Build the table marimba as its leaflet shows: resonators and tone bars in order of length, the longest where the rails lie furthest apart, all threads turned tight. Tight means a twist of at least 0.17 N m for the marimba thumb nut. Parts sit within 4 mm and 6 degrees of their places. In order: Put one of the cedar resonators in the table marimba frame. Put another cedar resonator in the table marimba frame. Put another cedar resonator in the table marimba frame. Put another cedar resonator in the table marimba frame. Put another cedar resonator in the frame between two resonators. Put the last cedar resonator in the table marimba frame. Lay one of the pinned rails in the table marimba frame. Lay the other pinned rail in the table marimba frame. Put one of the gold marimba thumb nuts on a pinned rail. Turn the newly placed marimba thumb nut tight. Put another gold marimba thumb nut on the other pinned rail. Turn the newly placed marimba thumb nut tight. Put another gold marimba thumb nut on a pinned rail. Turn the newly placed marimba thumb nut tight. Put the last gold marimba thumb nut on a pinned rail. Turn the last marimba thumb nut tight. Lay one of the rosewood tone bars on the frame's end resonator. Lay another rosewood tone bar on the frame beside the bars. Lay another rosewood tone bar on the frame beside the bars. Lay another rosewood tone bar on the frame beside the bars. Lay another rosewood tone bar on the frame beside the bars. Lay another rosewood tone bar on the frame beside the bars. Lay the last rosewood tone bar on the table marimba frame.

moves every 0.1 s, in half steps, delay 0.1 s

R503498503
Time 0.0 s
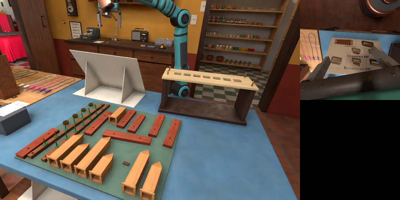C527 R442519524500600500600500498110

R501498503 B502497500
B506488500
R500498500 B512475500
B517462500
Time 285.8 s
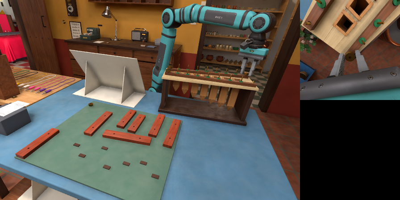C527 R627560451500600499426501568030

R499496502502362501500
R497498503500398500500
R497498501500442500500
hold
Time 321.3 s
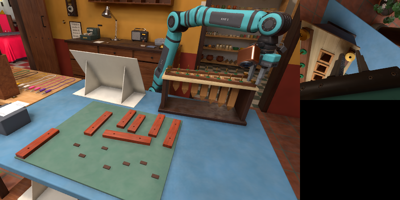C527 R621560423500600500555501416030

R497496501500358500500
R497496501500358500500
R499496504501358498500
R499498504501358498500
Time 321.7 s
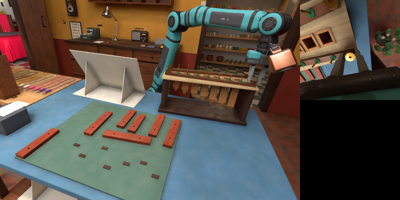C527 R621560423499600500598501481030

R499498504501358498500
R497498501501358498500
R497496501501358498500
R497496501501358498500
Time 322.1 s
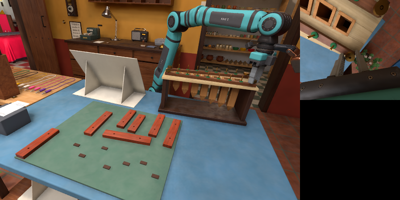C527 R621560423500600500582500558030

R497496501500358500500
R497496501500358500500
R499496502500358500500
R499496502501358498500
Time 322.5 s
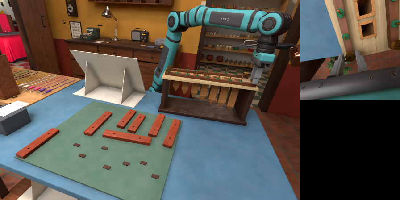C527 R621560423499600500515500599030

R499498502501356498500
R497498501500358500500
R497498503500358500500
R497496503500358500500
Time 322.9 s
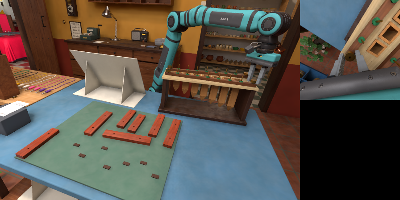C527 R621560423500600499439501579030

R499496504502358501500
R499496502502370501500
R499498502499410502500
hold
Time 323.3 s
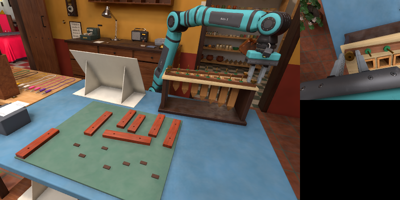C527 R621560423500600500401500514030

hold
R497496501500498500500
hold
R497496501500500500494
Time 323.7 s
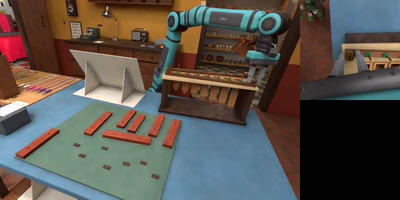C527 R621560423500600500400500501030

hold
R499496504500500500494
hold
R497498503500502500494
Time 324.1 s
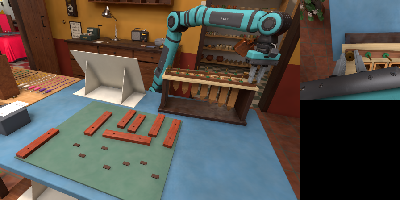C527 R621560423500600500400500501023

R497498503500532500500
R497498503500576500500
R497498503500616500500
R499498504500636500500
